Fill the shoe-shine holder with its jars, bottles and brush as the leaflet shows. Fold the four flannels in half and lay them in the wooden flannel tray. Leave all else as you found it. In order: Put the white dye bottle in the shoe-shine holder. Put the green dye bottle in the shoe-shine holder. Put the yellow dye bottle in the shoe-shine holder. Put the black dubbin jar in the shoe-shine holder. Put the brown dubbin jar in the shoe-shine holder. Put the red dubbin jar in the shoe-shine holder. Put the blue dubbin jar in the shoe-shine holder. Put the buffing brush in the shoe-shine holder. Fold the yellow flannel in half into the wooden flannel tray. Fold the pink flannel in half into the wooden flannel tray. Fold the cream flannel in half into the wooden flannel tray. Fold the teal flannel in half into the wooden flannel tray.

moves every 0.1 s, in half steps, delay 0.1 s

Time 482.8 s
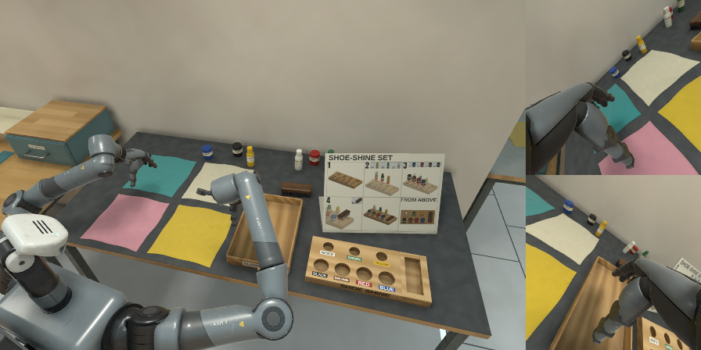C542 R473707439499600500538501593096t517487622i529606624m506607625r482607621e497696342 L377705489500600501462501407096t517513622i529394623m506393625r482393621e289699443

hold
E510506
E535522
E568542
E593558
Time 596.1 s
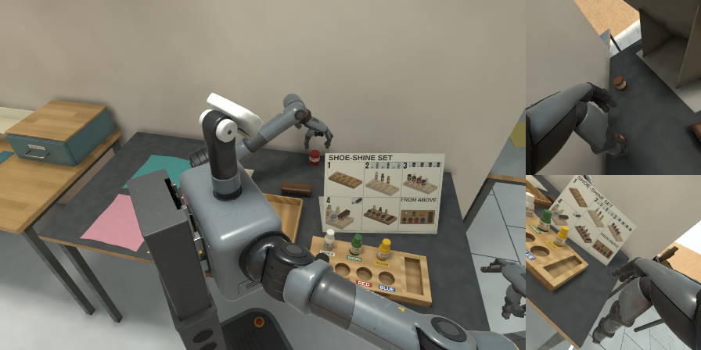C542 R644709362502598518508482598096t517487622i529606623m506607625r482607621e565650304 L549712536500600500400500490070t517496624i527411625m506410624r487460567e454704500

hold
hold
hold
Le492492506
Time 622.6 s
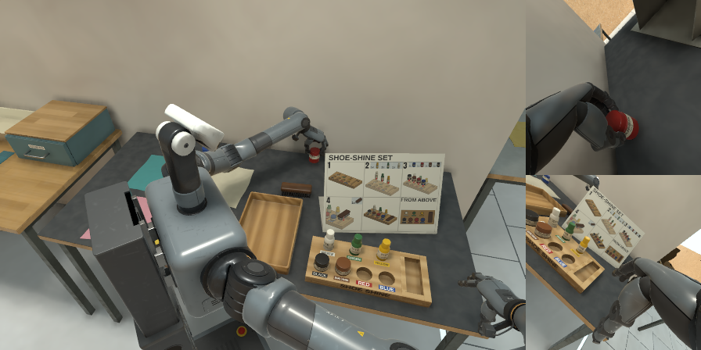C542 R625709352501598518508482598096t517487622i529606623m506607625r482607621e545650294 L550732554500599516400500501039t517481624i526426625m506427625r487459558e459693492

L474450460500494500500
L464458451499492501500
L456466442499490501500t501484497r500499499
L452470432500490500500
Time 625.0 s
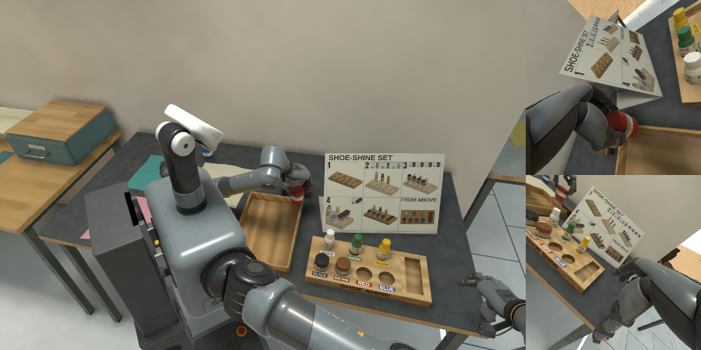C542 R625709352501598518508482598096t517487622i529606623m506607625r482607621e545650294 L524713466494599514408500460039t517481624i526426625m506426625r486458556e434717476

L517498424499496501500
L512498422499498501500
L510496425e552474518
L507496428e560416585
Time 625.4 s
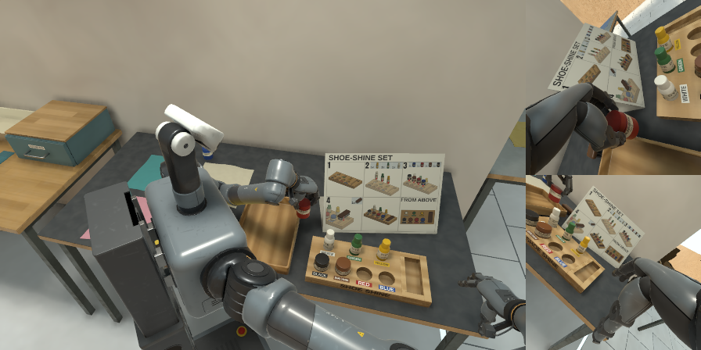C542 R625709352501598518508482598096t517487622i529606623m506607625r482607621e545650294 L528713448493599514410500457039t517481624i526426625m506426625r486458556e447719471

L504500434499498501500e571382602
L504502431e587378572
L508500426497496500500e591394534
L512498428499496501500e589414504
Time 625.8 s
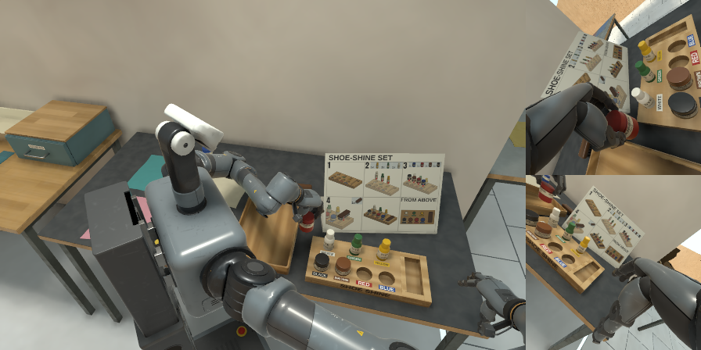C542 R625709353501598517508483598096t517487622i529606623m506607625r482607621e545650294 L529713433493599515410501456039t517481624i526426625m506426625r486458556e462698487

L520498429e583432481
L528498435499498501500e576450469
L538498436497498500500e571456460
L548500438497498500500e568452455
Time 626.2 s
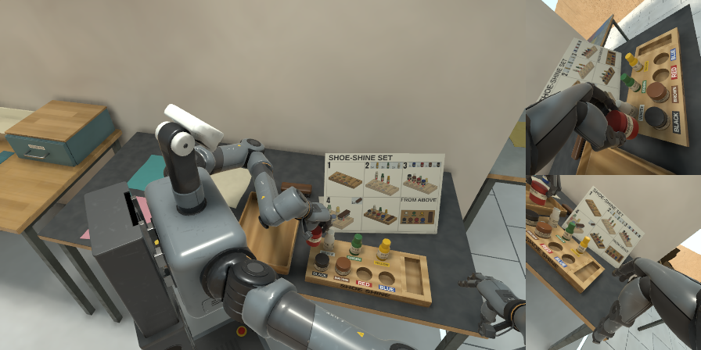C542 R625709352501598518508482598096t517487622i529606623m506607625r482607621e545650294 L535713418492599514411500454039t517481624i526426625m506426625r486458556e481683484

L556500440500496500500e565444452
L562498449e556438455
L565498460499498499500e545434460
L569500473e537434463
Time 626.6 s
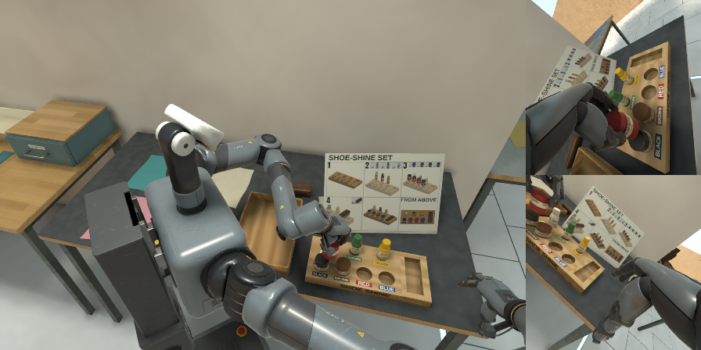C542 R625709352501598518508482598096t517487622i529606623m506607625r482607621e545650294 L547713406492599514412500452039t517481624i526426625m506426625r486458556e495671474

L572500479e531448460
L575500479e525474457
L576508480e522494455
L573520483e520504455
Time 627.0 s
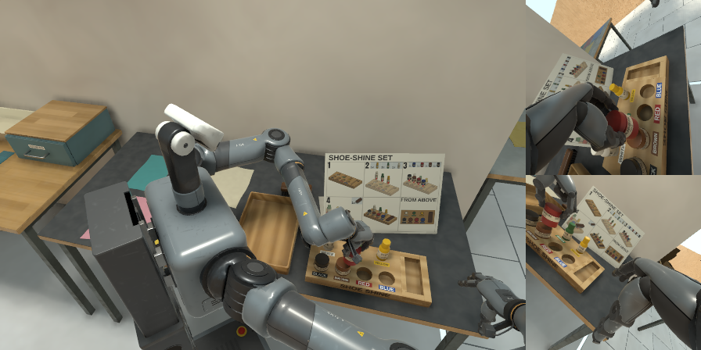C542 R625709352501598518508482598096t517487622i529606623m506607625r482607621e545650294 L563713401492599514413500451039t517481624i526426625m506426625r486458556e502660465

L557534489
L531544497
L510548501
L501544504
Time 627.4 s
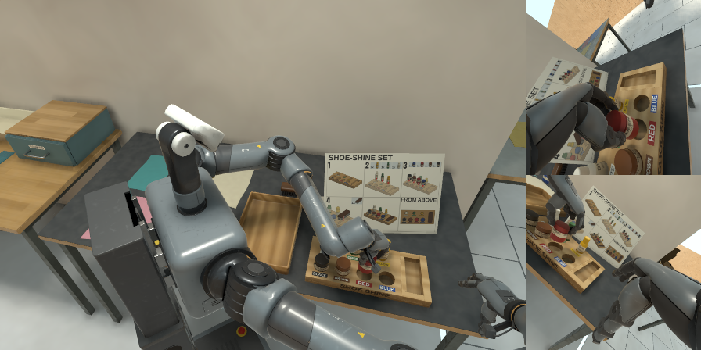C542 R625709352501598518508482598096t517487622i529606623m506607625r482607621e545650294 L573721399492599514413500451039t517481624i526426625m506426625r486458556e505662457

L499530501
L500512500500500500500
L500502500t500484497m500509497
hold
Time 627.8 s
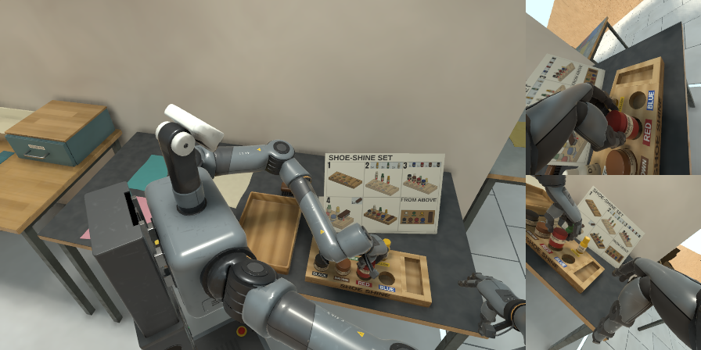C542 R625709352501598518508482598096t517487622i529606623m506607625r482607621e545650294 L573726399492599514413500451039t517481624i526426625m506426625r486458556e505666456

hold
hold
L500504500499500496500
L500510500497500494500
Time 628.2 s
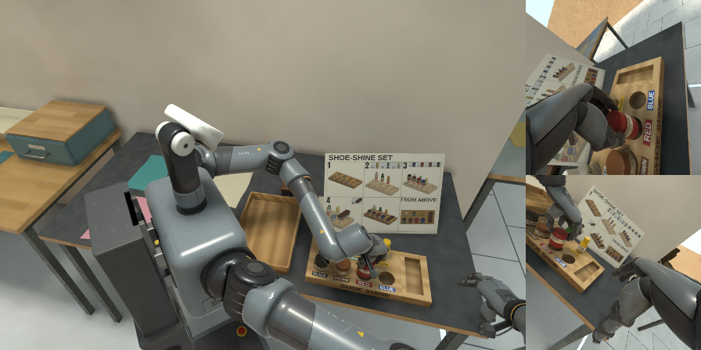C542 R625709352501598518508482598096t517487622i529606623m506607625r482607621e545650294 L573726399493599513413500451039t516481624i526426625m506427624r486458556e505666457

L499510501499500496500
L499508501
L500510500
L499512499
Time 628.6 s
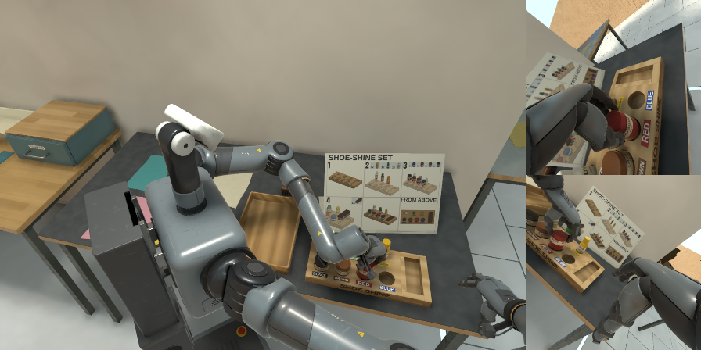C542 R625709352501598518508482598096t517487622i529606623m506607625r482607621e545650294 L574729399495599513413502451039t516481624i526426625m506427624r486458556e504667457

L499514499t502484497
L500514500
L500516500
L499514501e503502494
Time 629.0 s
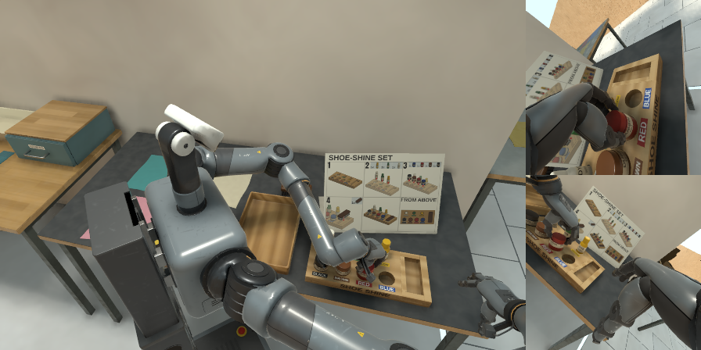C542 R625709352501598518508482598096t517487622i529606623m506607625r482607621e545650294 L574732399495599513413502451039t516481624i526426625m506427624r486458556e504669457

L499510501e501498499
L500508500
L500506500
hold
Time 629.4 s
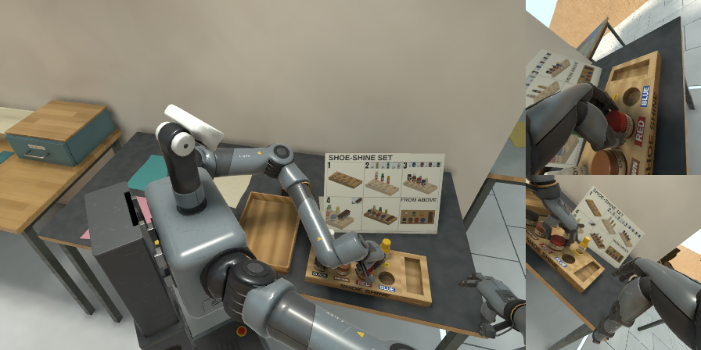C542 R625709352501598518508482598096t517487622i529606623m506607625r482607621e545650294 L574734399495599513413502451039t517482624i526426625m506427624r486458556e504669456

hold
L500504500
Lt501488498i500506499m500507498
Lt500496500i500502500m500502500
Lt500501500i500499500m500499500
Lt500501500i500498500m500499500
Lt500501500i500498500m500498500
L499504501t500502500i500497500m500497500
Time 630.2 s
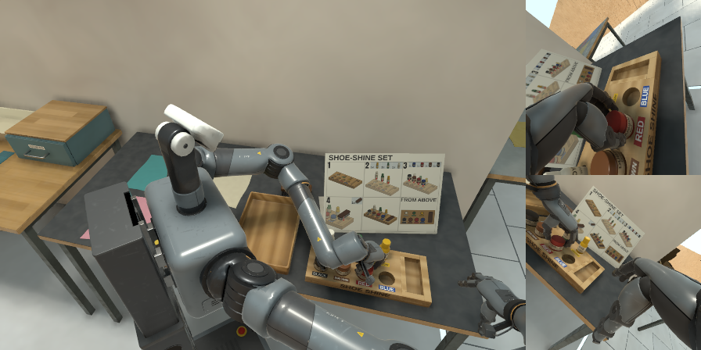C542 R625709352501598518508482598096t517487622i529606623m506607625r482607621e545650294 L574735399496599513413502451042t516484624i526425625m506425624r486458556e504669456

Lt500505500i501493500m500494500r500501502
Lt501506500i501493500r500501505
Lt501503500i500496500r500501505
Lr500501505
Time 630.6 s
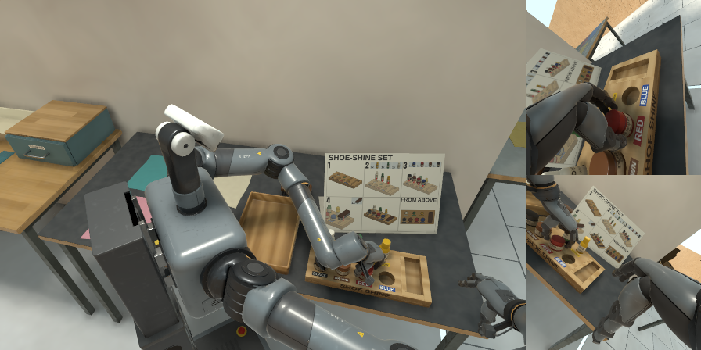C542 R625709352501598518508482598096t517487622i529606623m506607625r482607621e545650294 L574735399495599513413502451052t516488624i527419625m506420625r487458558e504670456

Lt500499500i500501500r500501505
Lr500501505
hold
hold
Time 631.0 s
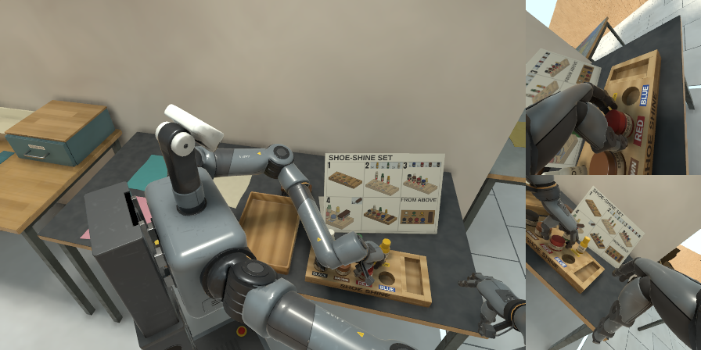C542 R625709352501598518508482598096t517487622i529606623m506607625r482607621e545650294 L574735399495599513413502451053t517488624i527418625m506419625r487460565e504670456

L499476496r500500501
L497448494m500499500
L490422499499502501500
L480410506496504501500t500501500i500499500e496460530
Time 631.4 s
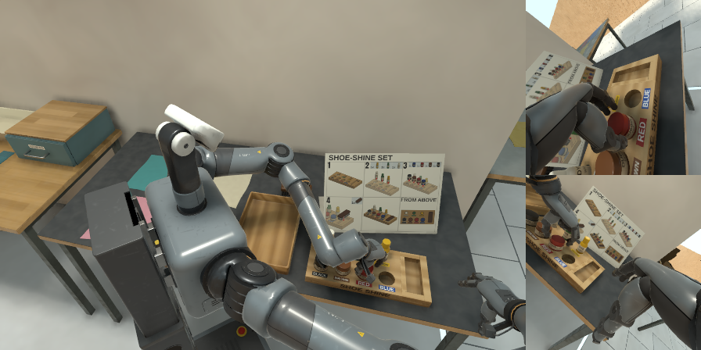C542 R625709352501598518508482598096t517487622i529606623m506607625r482607621e545650294 L573730399496599513413502451053t517488624i527419625m506419625r487460567e504668457

L466424511494506500500m500499500e487462544
L453448519494506500500m500499500
L441468534494504500500
L432478551496502499500t500501500i500499500m500499500
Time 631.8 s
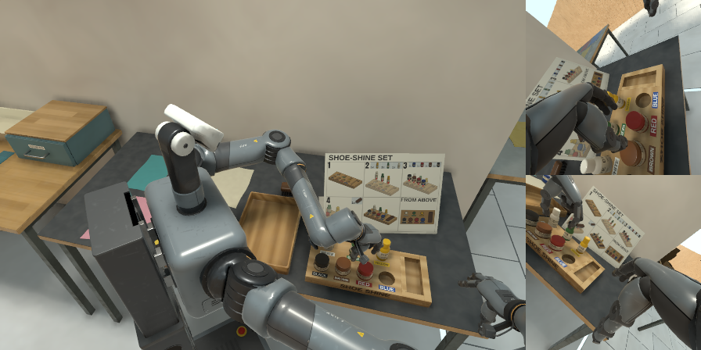C542 R625709352501598518508482598096t517487622i529606623m506607625r482607621e545650294 L567714401496600509411501455055t517489624i527418625m506418625r487460567e502661466

L424486565496502499500
L421490574496502499500t500502500i500498500m500499500e431496586
L422494578496502499500m500499500e420490587
L427498579494502500500m500498500
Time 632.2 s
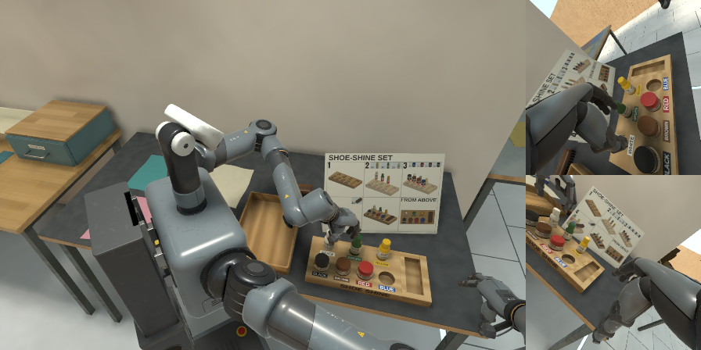C542 R625709352501598518508482598096t517487622i529606623m506607625r482607621e545650294 L551710414498600505410501457056t517489624i527417625m506417624r487460567e490661483

L438500579496500501500m500499500
L451500575499498501500t500501500i500499500m500499500
L466502559500498500500
L479504544e444510526
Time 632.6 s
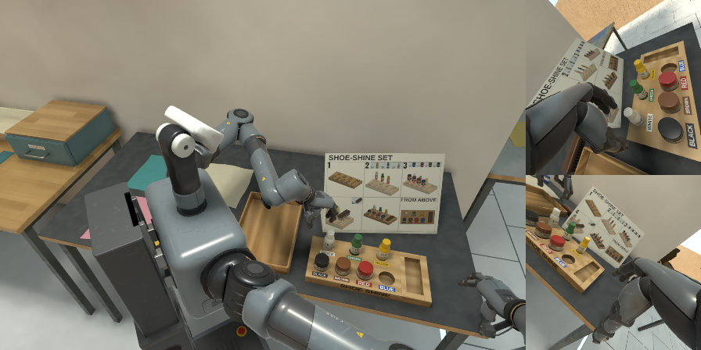C542 R625709352501598518508482598096t517487622i529606623m506607625r482607621e545651294 L538710430499600503410500457059t517491624i527416625m506416624r487460567e470659498

L486502531499500501500e453556513
L487502530497500500500e448614499
L486504537499498499500t500501500m500499500e442640485
L482502550e432646466
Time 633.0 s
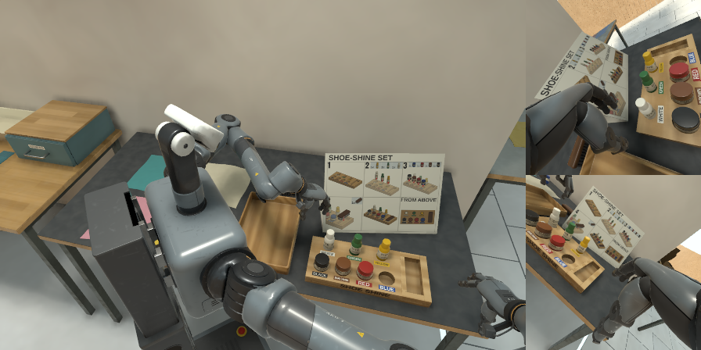C542 R625709352501598518508482598096t517487622i529606623m506607625r482607621e545650294 L534710438499600501410500457059t517491624i527415625m506415624r487460567e458671501

L479504561499498499500e421642449
L475504568t500501500i500499500m500499500e421630435
L468504575501496499500e422630408
L461504582500494497500t500501500m500499500e430624383
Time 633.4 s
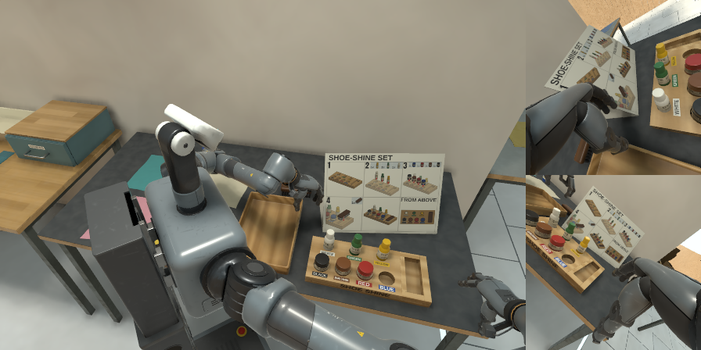C542 R625709352501598518508482598096t517487622i529606623m506607625r482607621e545650294 L529711450500600500410500456061t517492624i527415625m506415624r487460567e442700492

L454504584501492499500i500499500e450608366
L449506582503490500500t500501500m500499500e474586361
L447504579503488500500e495564363
L445504578501488501500t500502500i500499500m500499500e514544376
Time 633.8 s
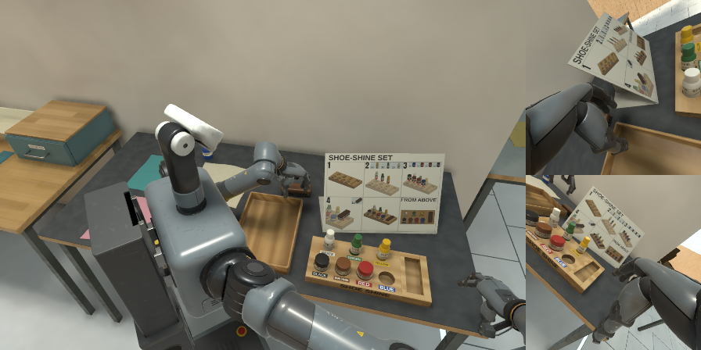C542 R625709352501598518508482598096t517487622i529606623m506607625r482607621e545650294 L519712468501600499412500452062t517492624i527414625m506414624r487460567e431724465

L444504577501490501500t500501500e528528392
L441504577501490501500t500501500i500499500m500499500e534514415
L438504574501490501500t500501500e531506441
L438504571501490501500i500499500m500499500e520502472
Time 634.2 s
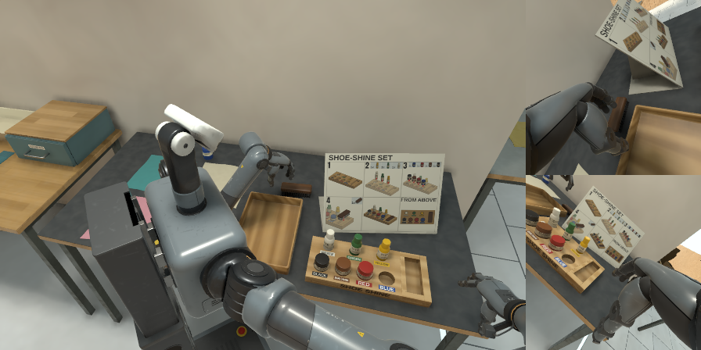C542 R625709352501598518508482598096t517487622i529606623m506607625r482607621e545650294 L507713485500600499417500445064t517494624i527413625m506413624r487460567e435730442

L439504569501490501500e499502504
L438502571501490501500t500501500i500498500e462500535
L437502572503490500500e429494554
L438502571501490499500t500501500m500499501e420488553
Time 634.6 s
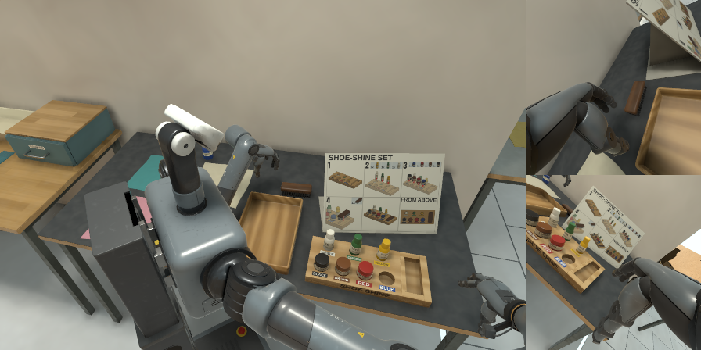C542 R625709352501598518508482598096t517487622i529606623m506607625r482607621e545650294 L493714500500600500421499439066t516494624i527412625m506412624r487460567e434730442

L437502570500490500500m500499501e445488536
L435502568500490500500t500501500m500499500e472492523
L437504567500490500500
L435504568501488501500t500501500
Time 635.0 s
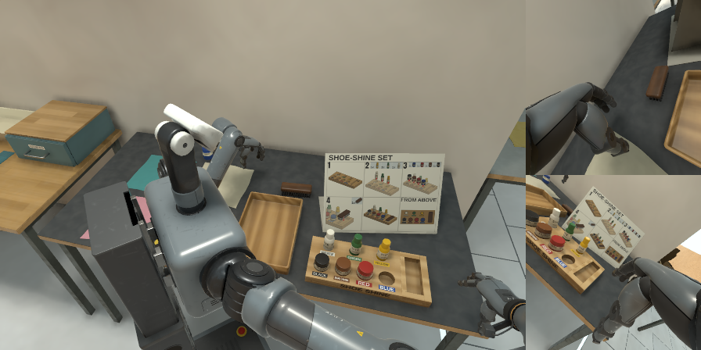C542 R625709352501598518508482598096t517487622i529606623m506607625r482607621e545650294 L479714516500600500426500433068t516495624i527411625m506411625r487460567e422728450

L432502568501488501500m500499500
L430502568500490500500t500501500i500499500
L431500567500490500500
L431502567501488501500m500499500
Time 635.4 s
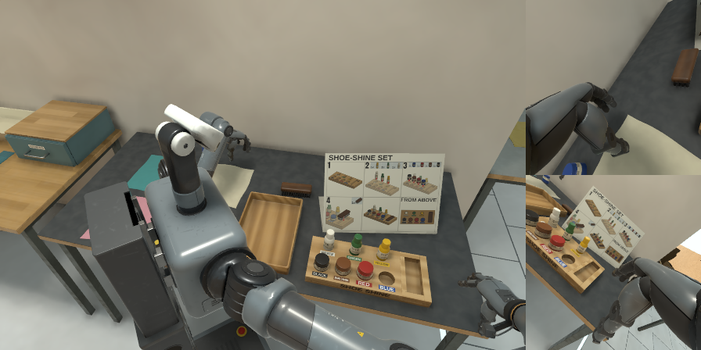C542 R625709352501598518508482598096t517487622i529606623m506607625r482607621e545650294 L464715530500600499431500427069t516496624i527411625m506410625r487460567e419726455

L429502565503488500500
L428502564503490500500t501501500
L430504565501490501500
L431504564500488500500i500499500
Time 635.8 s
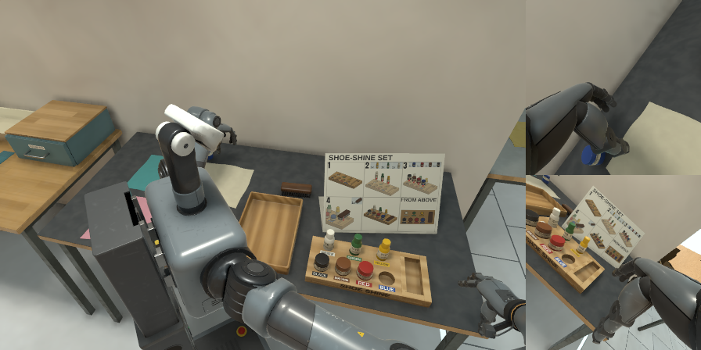C542 R625709352501598518508482598096t517487622i529606623m506607625r482607621e545650294 L449715545500600500437500422070t516496624i527410625m506410625r487460567e415723461

L434504564500488500500t500501500
L434506564501488501500
L432512565501490501500
L432518565501490501500
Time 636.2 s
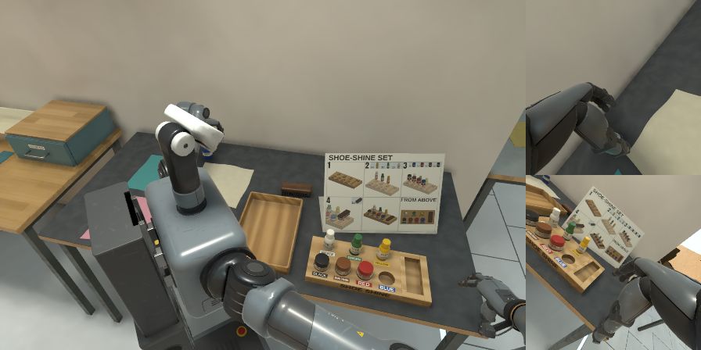C542 R625709352501598518508482598096t517487622i529606623m506607625r482607621e545650294 L434717559500600499444500417071t517497624i528410625m506410625r487460567e411719468

L448530552501490501500
L466540534501492501500
L484544516
L496540504
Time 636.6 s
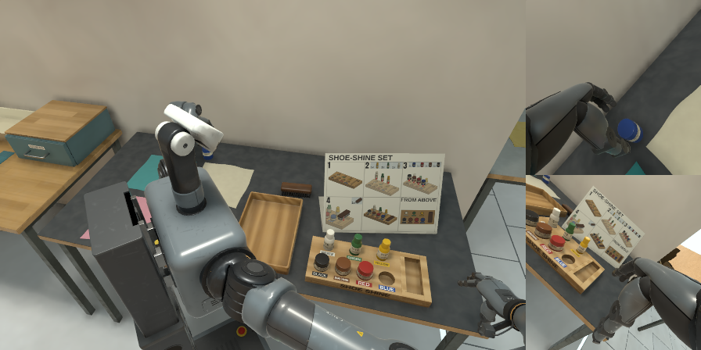C542 R625709352501598518508482598096t517487622i529606623m506607625r482607621e545650294 L423723570500600499450499414071t517497624i528410625m506410625r487460567e409715472

L500524500
hold
hold
hold
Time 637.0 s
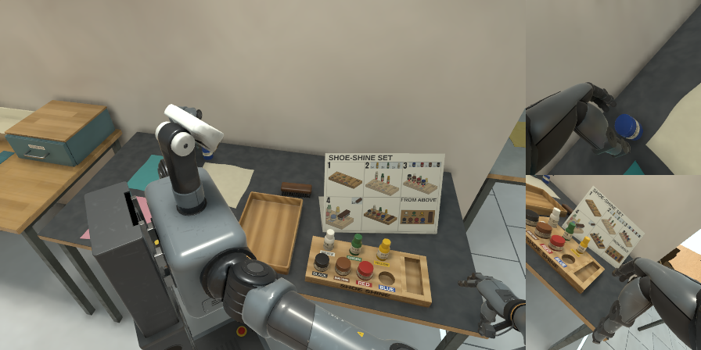C542 R625709352501598518508482598096t517487622i529606623m506607625r482607621e545650294 L422728570500600500450500413071t517497624i528410625m506410625r487460567e409716470

Le483496494
Le448482490
L500498500e422468488
L500500497e415458486
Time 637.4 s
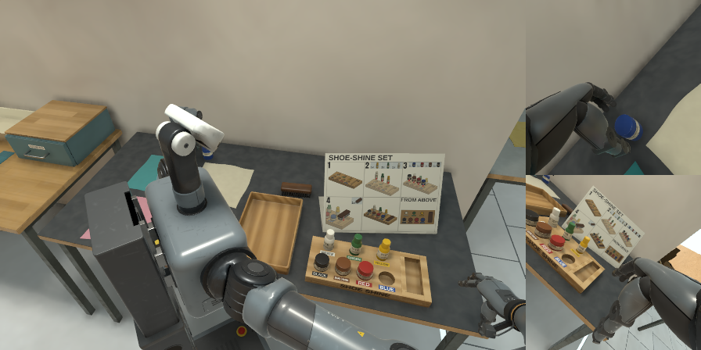C542 R625709352501598518508482598096t517487622i529606623m506607625r482607621e545650294 L422728570499600500450499413071t517497624i528410625m506410625r487460567e404715469

L500500497500500497500e418450489
L501500499e424442492
Le431436496
L500502500e435428500
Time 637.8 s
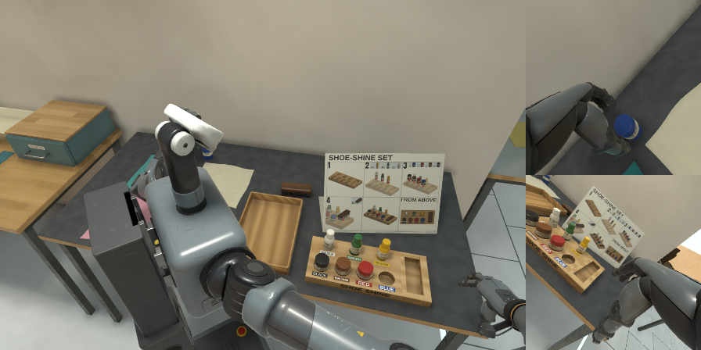C542 R625709352501598518508482598096t517487622i529606623m506607625r482607621e545650294 L422728570500600500450500413071t517497624i528410625m506410625r487460567e387704467

Le442424502
Le451418504
L500500497e459416507
Le468412510
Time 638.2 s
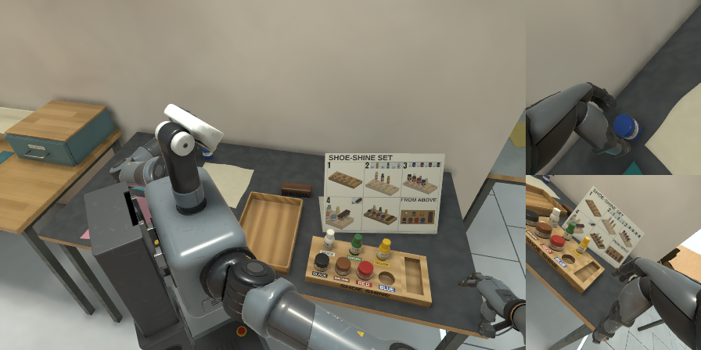C542 R625709352501598518508482598096t517487622i529606623m506607625r482607621e545650294 L422728570500600500450500413071t517497624i528410625m506410625r487460567e374688468

Le482436510
L500500500500500500500
hold
hold
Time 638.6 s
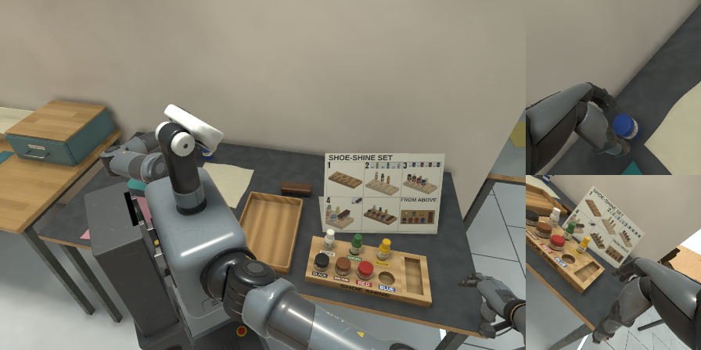C542 R625709352501598518508482598096t517487622i529606623m506607625r482607621e545650294 L422728570500600500450500413071t517497624i528410625m506410625r487460567e369674469

L501514504
L503528508t500499500i500501500m500502500
L503536508i500499500m500501500
L501534504t500494500i500502500m500503500r500500498
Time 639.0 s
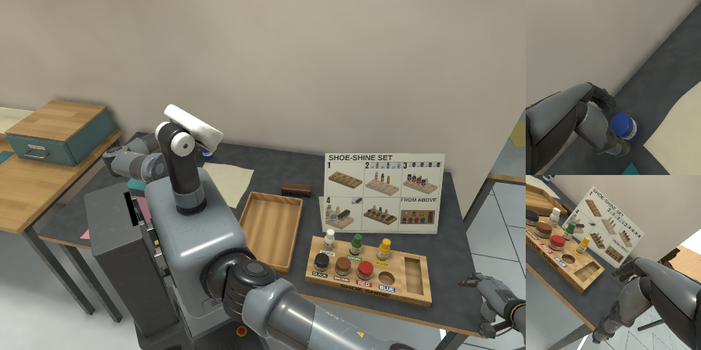C542 R625709352501598518508482598096t517487622i529606623m506607625r482607621e545650294 L422732571500600500450500413071t517497624i528410625m506410625r487460567e370676470

L500526500t500497500i500503500m500504500r500499500
L500516497t500497500r500500501
Lt500498500i500503500r500500501
L500502500t500501500i500499500
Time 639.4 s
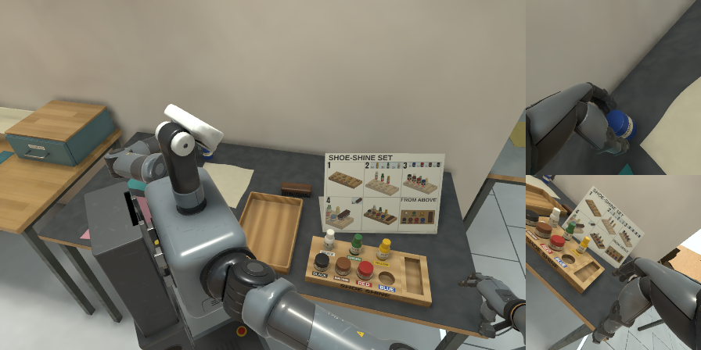C542 R625709352501598518508482598096t517487622i529606623m506607625r482607621e545650294 L423737571500600500450500413064t517493624i527412625m506414625r487460567e371678470

Lt500495500i500501500m500503500r500500499
Lt500499500m500502500r500500499
Lt500497500i500503500m500505500r500500501
Lt500497500i500503500m500505500r500500501
Li500503500m500505500
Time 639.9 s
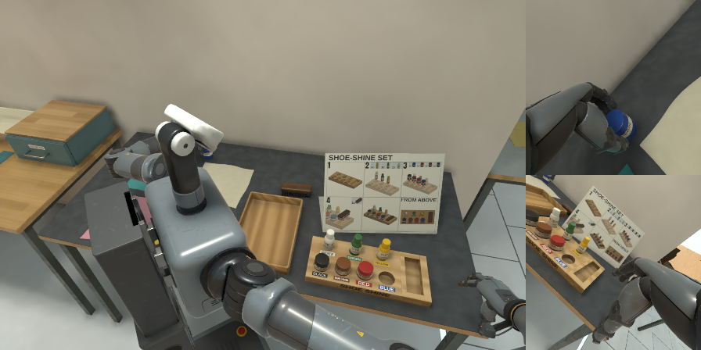C542 R625709352501598518508482598096t517487622i529606623m506607625r482607621e545650294 L423737571500600500450500413059t517491624i527414625m506417625r487460566e371678470

Lt500497500i500504500m500505500
Lt500497500m500505500
Lt500497500i500504500m500505500
Lt500496500i500505500m500505500
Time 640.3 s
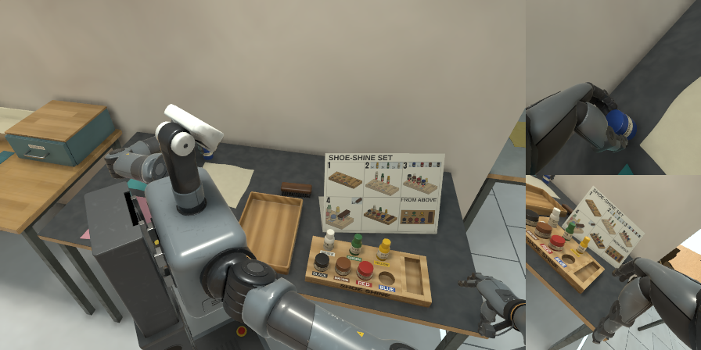C542 R625709352501598518508482598096t517487622i529606623m506607625r482607621e545650294 L423737571500600500450500413051t517487624i527418625m506423625r487460567e371678470

Lm500500499
Lt499496500i500505500m500499500
Lt499496500i499506500
Lt500495499i499506499
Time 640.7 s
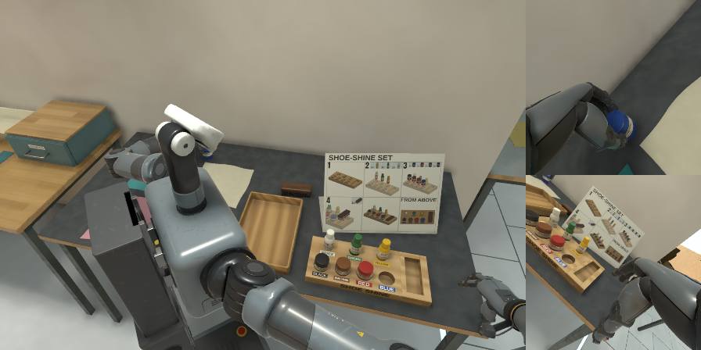C542 R625709352501598518508482598096t517487622i529606623m506607625r482607621e545650294 L423737571500600500450500413044t517484624i526423625m506425624r487460567e371678470

Lt500498500i500502500m500501500
Lt501493499i500504499m500504499r500500498
Lt501486498i499507499m500507498r500500497
Lt502483497i499509498m500507498
Lr500500497
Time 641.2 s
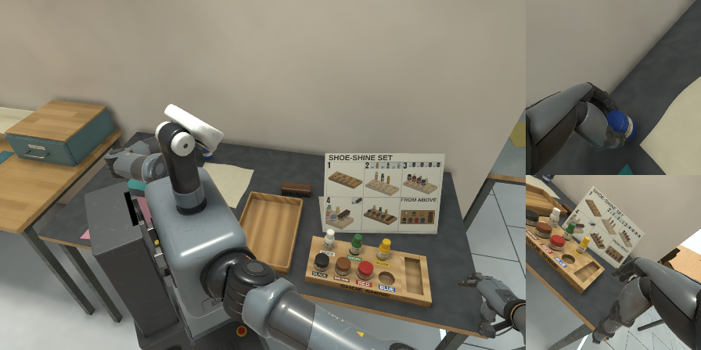C542 R625709352501598518508482598096t517487622i529606623m506607625r482607621e545650294 L423737571500600500450500413040t517482624i526425625m506426624r487460566e371678470

Lt501486497r500500497
Lt501489498i499507499r500500497
Lr500500497
Lr500500497
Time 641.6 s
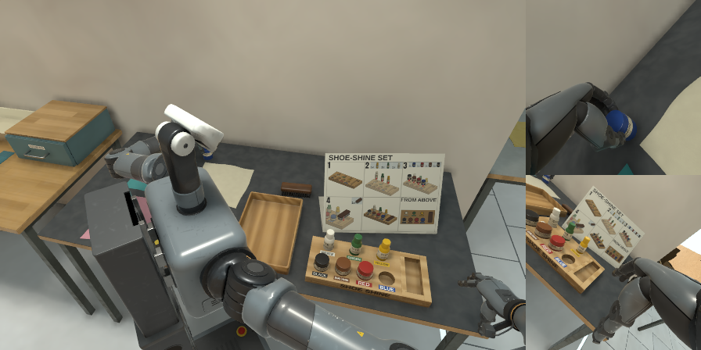C542 R625709352501598518508482598096t517487622i529606623m506607625r482607621e545650294 L423737571500600500450500413039t516481624i526426625m506426624r487460562e371678470

L501486499m500505499
L503462497r500499497
L510446490
L517446483500504500500t502487498m500506499e496500493
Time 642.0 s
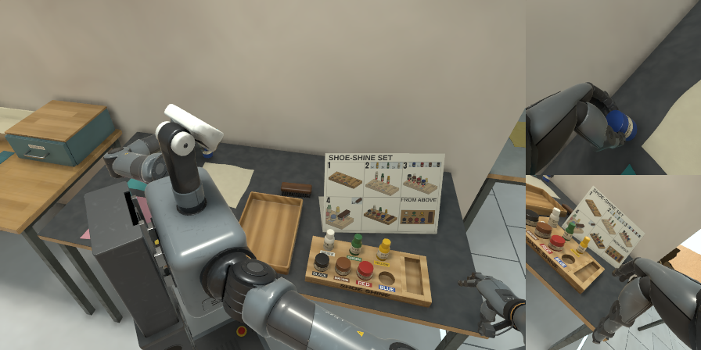C542 R625709352501598518508482598096t517487622i529606623m506607625r482607621e545650294 L423732571500600500450500413039t516481624i526426625m506426624r487459558e371677470

L528454474500506500500t502486498i499508499r500499499e500512494
L542464466499508499500t502484497i499509498m500507498
L555470456500510500500t502483497i499510498m500508498r500499499
L565476446500510500500e500514492
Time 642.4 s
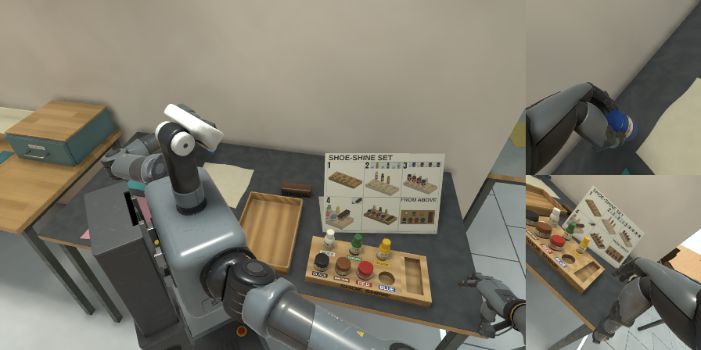C542 R625709352501598518508482598096t517487622i529606623m506607625r482607621e545650294 L431723565500600500446500416039t517481624i526426625m506426625r487458557e370678468

L572478439500510500500m500507498e507528493
L579482435499510499500
L580486433497510500500
L580486433499510501500
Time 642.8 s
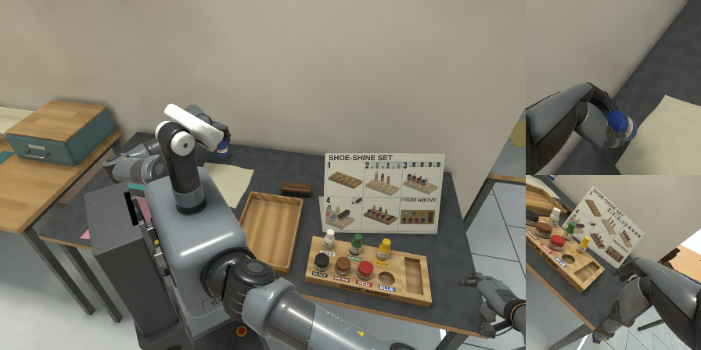C542 R625709352501598518508482598096t517487622i529606623m506607625r482607621e545650294 L447719551500600500440500420038t517481624i526426625m506427625r486458556e370681466

L579488435500510500500
L573490438499510499500
L571492440499510499500
L571494443500510500500
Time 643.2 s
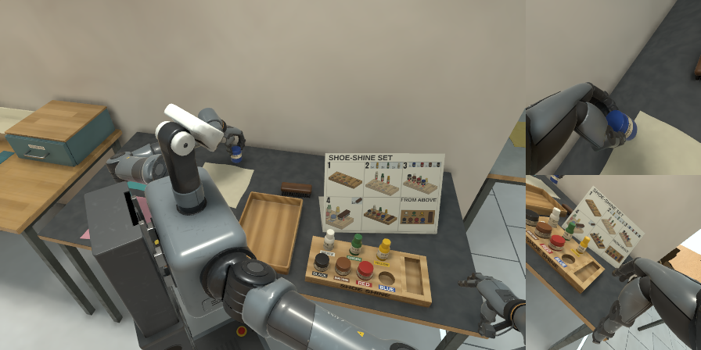C542 R625709352501598518508482598096t517487622i529606623m506607625r482607621e545650294 L463717538500600500434500425038t517481624i526426625m506427625r486458556e372682469

L571494443500510500500e517488531
L571494443499510499500
L571494443499510499500
L571494443500510500500
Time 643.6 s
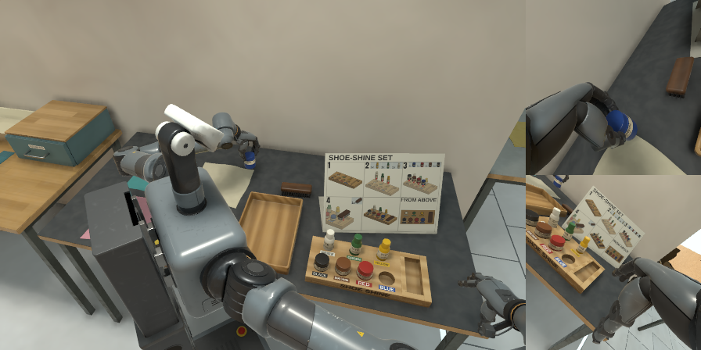C542 R625709352501598518508482598096t517487622i529606623m506607625r482607621e545650294 L479716525500600500429500430038t517481624i526426625m506427625r486458556e376680475

L571496443500510500500
L571496443499510499500
L569496442499510499500
L565496440500510500500
